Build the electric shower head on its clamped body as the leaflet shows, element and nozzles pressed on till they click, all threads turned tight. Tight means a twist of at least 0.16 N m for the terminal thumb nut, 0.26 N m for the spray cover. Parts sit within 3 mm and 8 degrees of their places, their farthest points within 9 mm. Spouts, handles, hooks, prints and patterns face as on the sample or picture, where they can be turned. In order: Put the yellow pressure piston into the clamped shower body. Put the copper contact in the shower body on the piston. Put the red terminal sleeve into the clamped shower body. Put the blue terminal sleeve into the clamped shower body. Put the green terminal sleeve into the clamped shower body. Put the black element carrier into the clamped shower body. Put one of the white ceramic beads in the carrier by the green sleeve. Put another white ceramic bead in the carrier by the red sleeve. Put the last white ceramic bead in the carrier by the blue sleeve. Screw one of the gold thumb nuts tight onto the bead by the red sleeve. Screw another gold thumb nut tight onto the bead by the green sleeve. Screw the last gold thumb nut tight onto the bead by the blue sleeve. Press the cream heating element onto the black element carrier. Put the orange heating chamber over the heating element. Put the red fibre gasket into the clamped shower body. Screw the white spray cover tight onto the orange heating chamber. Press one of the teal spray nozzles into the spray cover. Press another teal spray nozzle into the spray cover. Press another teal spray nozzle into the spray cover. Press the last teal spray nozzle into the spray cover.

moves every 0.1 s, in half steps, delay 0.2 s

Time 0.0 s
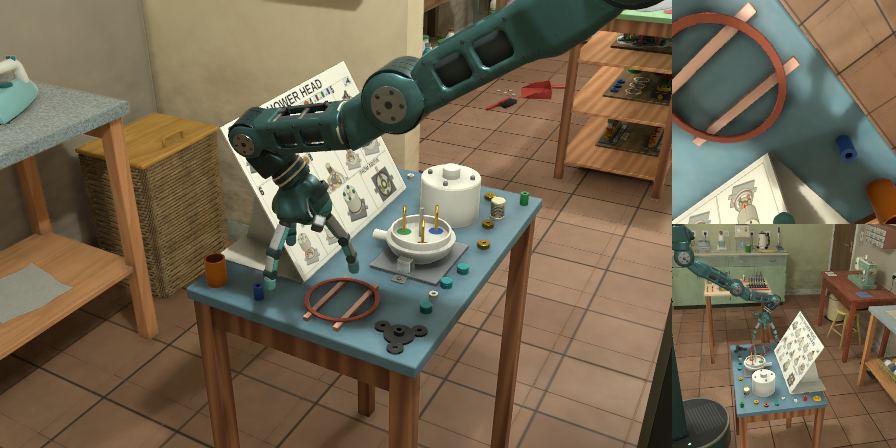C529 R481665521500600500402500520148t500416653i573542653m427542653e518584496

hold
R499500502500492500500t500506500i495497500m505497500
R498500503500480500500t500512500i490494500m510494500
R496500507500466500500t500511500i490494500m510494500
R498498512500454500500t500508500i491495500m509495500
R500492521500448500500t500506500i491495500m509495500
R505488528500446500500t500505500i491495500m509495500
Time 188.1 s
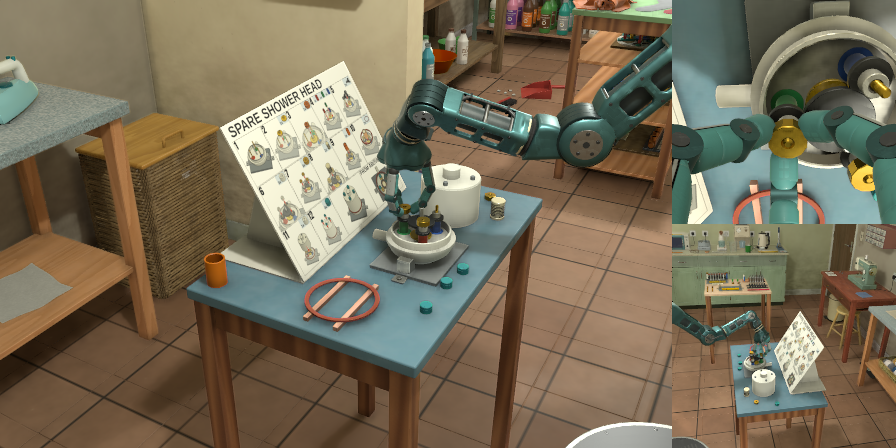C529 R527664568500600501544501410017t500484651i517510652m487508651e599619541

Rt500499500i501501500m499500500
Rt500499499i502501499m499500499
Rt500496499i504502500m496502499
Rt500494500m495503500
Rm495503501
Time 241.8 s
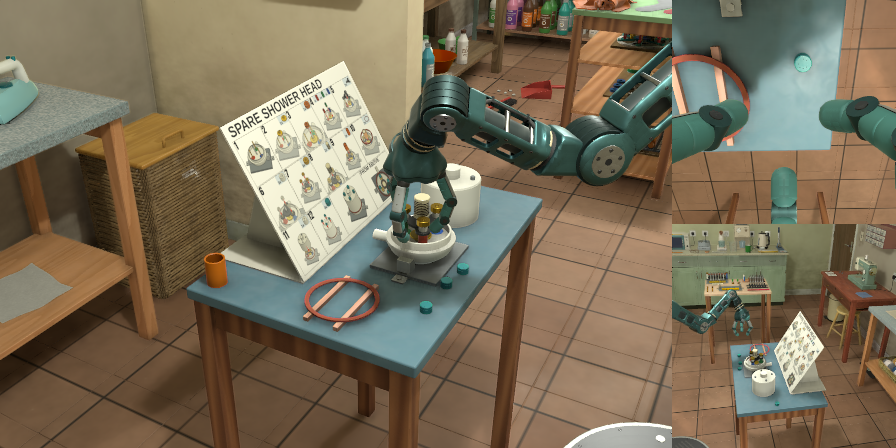C529 R525647520500600500546500411052t500466653i529517652m470517653e592615515

B550500501
B558500501
B563500501
B566500501
B567500501
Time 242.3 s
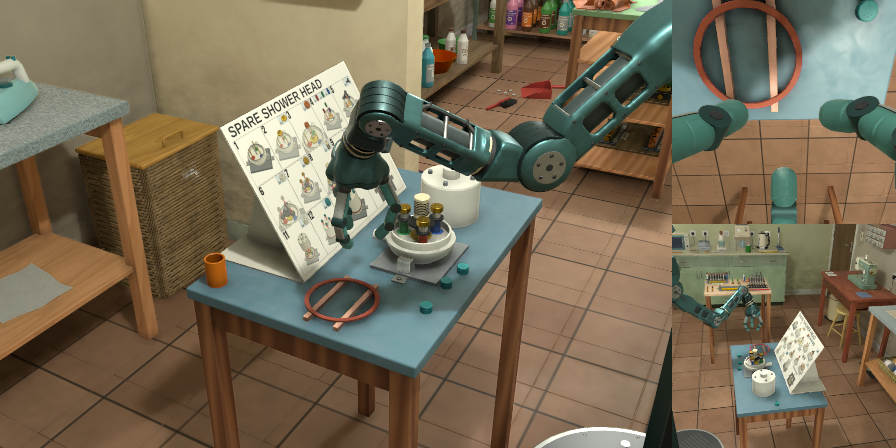C529 R497648516500600500547500412052t500466653i529517652m470517653e565615511

B565500501
B562500501
B556500501
B548500501
B538500501
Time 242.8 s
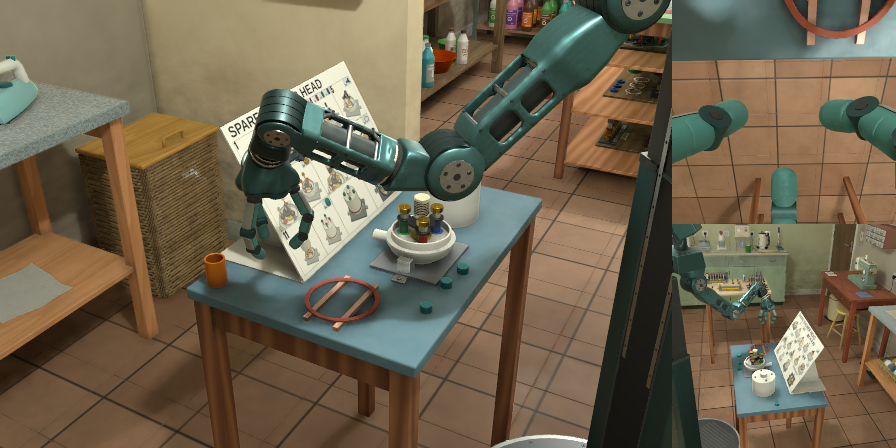C529 R463649510501600500547499412052t500466653i529517652m470517653e532615505

B528500501
B517500501
hold
hold
hold
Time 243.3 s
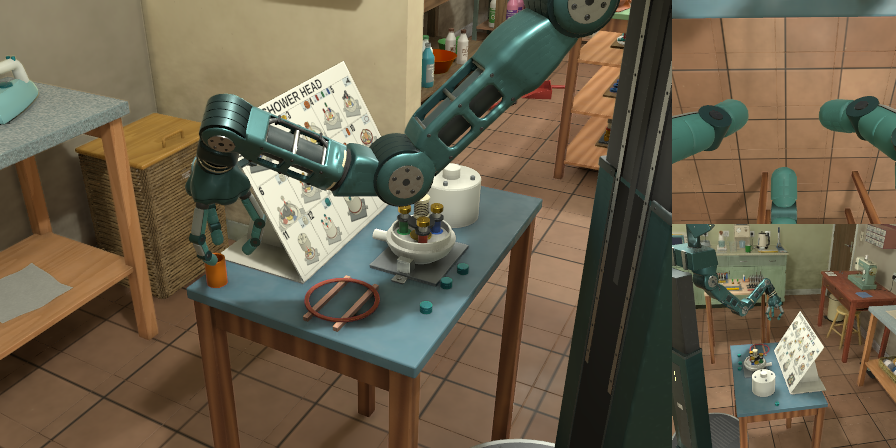C529 R450649507501600500547499412052t500466653i529517652m470517653e519615503

hold
hold
hold
hold
hold
